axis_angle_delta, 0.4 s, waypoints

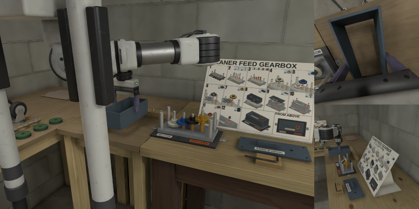R 570 69 80, -1 1 -100, 2 100 0, 97. Base. Camera -237 -459 399, 86 41 -31, 42 -91 -1

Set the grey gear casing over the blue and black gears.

position: 0.3 -3.9 7.1; rotation: 0.00 0.00 -1.00 12.5; gripper: 8.7
base: 0.0 0.0 0.0
